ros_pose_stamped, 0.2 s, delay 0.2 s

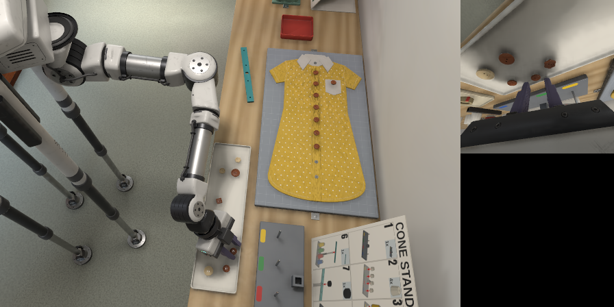R 518 -561 33, 38 -38 -84, 69 72 -1, 30. Base. Camera 438 -766 984, 16 46 -88, 94 -33 0
pose: {position: {x: 0.5180, y: -0.5609, z: 0.0330}, orientation: {x: 0.357, y: 0.891, z: -0.108, w: 0.258}}
gripper: {position: 0.0296}
base: {forward: 0.0000, left: 0.0000, turn_left: 0.000}

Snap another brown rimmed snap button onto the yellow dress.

pose: {position: {x: 0.5181, y: -0.5610, z: 0.0212}, orientation: {x: 0.357, y: 0.891, z: -0.108, w: 0.258}}
base: {forward: 0.0001, left: -0.0003, turn_left: 0.000}
